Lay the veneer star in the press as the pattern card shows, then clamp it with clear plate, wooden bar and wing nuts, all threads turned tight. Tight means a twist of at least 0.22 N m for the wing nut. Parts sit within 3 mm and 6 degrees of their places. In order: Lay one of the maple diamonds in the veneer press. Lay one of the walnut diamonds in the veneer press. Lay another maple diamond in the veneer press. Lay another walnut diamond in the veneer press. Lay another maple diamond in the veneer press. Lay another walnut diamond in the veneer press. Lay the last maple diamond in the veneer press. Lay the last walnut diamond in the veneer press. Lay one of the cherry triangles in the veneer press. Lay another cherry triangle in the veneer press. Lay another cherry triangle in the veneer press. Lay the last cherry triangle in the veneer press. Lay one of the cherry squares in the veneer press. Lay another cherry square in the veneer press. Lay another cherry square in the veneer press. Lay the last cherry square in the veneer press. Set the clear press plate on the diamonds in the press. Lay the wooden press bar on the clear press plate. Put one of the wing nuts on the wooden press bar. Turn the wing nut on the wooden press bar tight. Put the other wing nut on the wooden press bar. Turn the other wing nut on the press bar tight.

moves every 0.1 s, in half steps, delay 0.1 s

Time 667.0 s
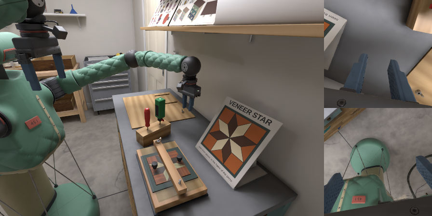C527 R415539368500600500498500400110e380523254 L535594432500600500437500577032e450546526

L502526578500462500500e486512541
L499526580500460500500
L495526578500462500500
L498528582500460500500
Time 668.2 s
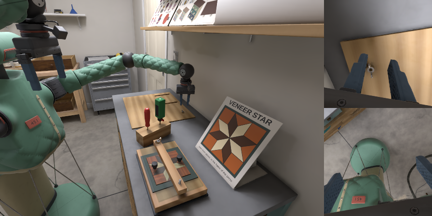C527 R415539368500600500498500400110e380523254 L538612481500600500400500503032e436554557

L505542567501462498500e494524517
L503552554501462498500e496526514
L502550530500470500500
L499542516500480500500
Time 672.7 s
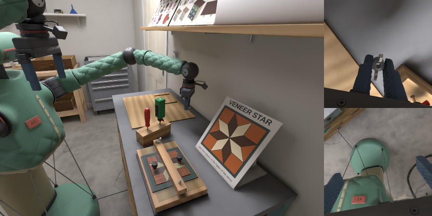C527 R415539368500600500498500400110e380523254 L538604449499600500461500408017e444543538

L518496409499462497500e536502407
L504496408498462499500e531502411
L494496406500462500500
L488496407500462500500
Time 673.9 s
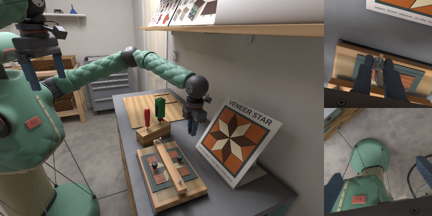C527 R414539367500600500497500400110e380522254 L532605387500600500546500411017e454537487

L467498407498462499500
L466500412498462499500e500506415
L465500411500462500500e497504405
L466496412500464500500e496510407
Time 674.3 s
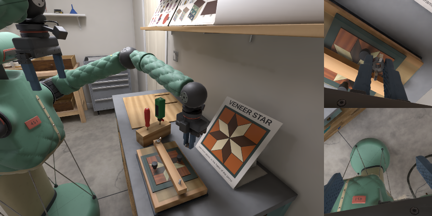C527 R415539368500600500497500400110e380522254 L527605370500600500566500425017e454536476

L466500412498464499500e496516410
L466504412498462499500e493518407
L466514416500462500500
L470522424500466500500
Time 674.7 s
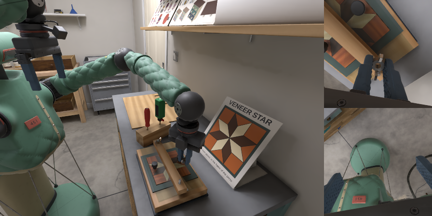C527 R414539367500600500498500400110e381522254 L520606350500600500584500446017e452535459

L477530447498474499500
L487528475498482499500
L495516497
L497504501500498500500
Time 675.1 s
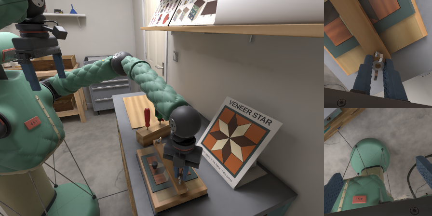C527 R415539368500600500498500400110e381522255 L516613341500600500592500461017e451539449

hold
hold
hold
hold
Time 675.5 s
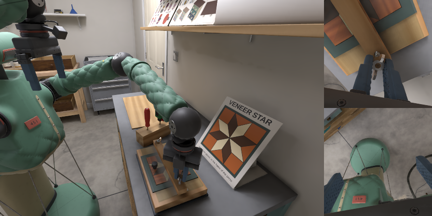C527 R414539367500600500497500400110e381522254 L516613340500600500592500461017e451539449

L497496505
L496496507
hold
L498496503
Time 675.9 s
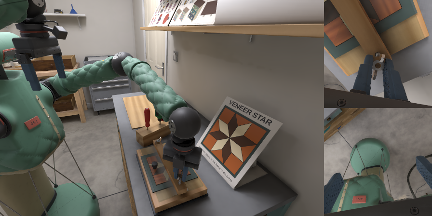C527 R415539368500600500497500400110e381522255 L516613341500600500592500461017e451539449

hold
hold
L499500502
L499506502
L497508501e501518479
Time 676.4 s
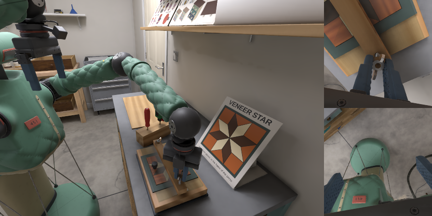C527 R414539367500600500498500400110e381522254 L516614341500600500592500461017e451539449

L496506502
L496506502
L498510503
L498510503
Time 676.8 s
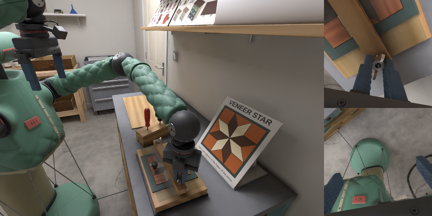C527 R414539368500600500498500400110e381522254 L516616341500600500592500461017e451540449

L498508503
L498506503
L499502502
L499500502
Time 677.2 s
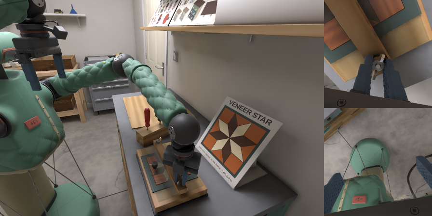C527 R415539368500600500498500400110e381522254 L516618341500600500592500461017e452541449

hold
hold
L498500503500544500500
L498500503500586500500e508534491
L498500503500606500500
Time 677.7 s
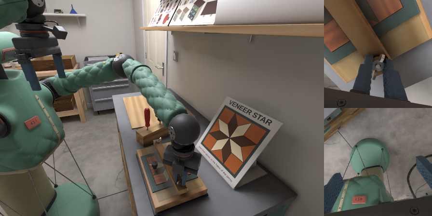C527 R414539367500600500498500400110e381522254 L516618341500600500587500451017e452542449

L499500502500608500500e509542494
L499500502500608500500
L499500502500608500500e508540491
L498500503500608500500
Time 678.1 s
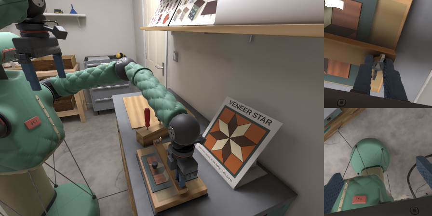C527 R414539368500600500498500400110e381522254 L516618341500600500519500402017e454548451

L498500503500602500500e506534490
L498500503500566500500
L498500503500524500500
hold
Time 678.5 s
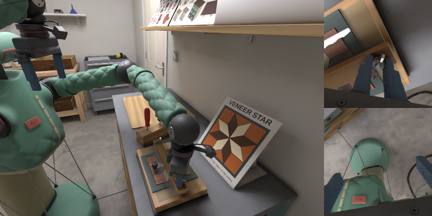C527 R415539367500600500497500400110e381522254 L516618341500600500464500407017e455550452

hold
L499500502500502500533
hold
hold
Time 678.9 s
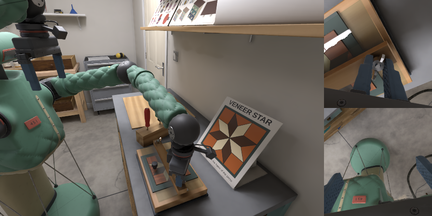C527 R414539368500600500498500400110e381522254 L516618341500600500461500408017e455550452

hold
L496496502
hold
L496492502
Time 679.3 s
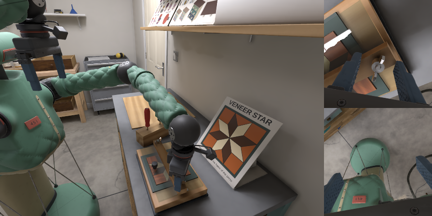C527 R415539367500600500498500400110e381522254 L516619341500600500461500408050e455551452

L498484503
L497476501
L493480493
L492490483
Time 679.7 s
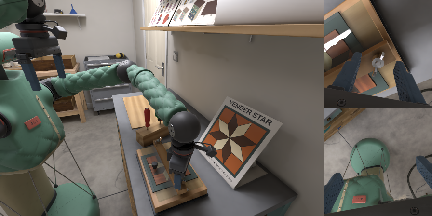C527 R415539368500600500498500400110e381522254 L516616341500600500461500408050e455549452

L506496475
L520498472
L514498466
L500498467e487524439
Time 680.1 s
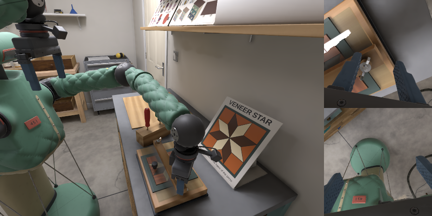C527 R415539367500600500498500400110e381522254 L519616334500600500461500408050e453552443

L480496473e488510456
L464496482
L454496497
L454496513
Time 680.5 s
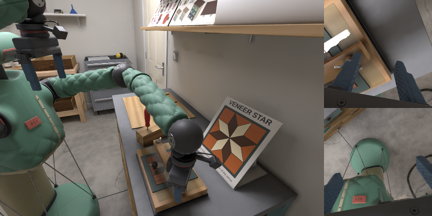C527 R415539368500600500498500400110e381522255 L514616330500600500461500408051e452551441

L461496527
L475496539
L495496542
L512498536e505510510
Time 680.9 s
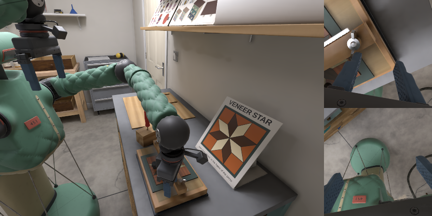C527 R414539368500600500497500400110e381522255 L508616335501600500461500408049e454548449

L528498523e502518489
L541496510e499526468
L543496492
L537498479
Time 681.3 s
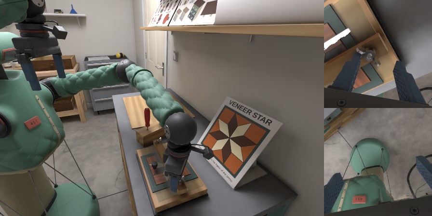C527 R414539368500600500497500400110e381522254 L516616338500600500461500408050e454550449

L521498468
L504498464
L482496469
L465496480
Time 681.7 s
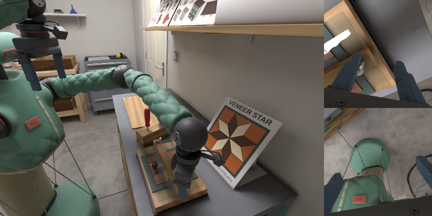C527 R415539367500600500498500400110e381522255 L519616332500600500461500408051e453553441

L454496494e499500497
L451496509e503494514
L458496525e506492528
L471496538
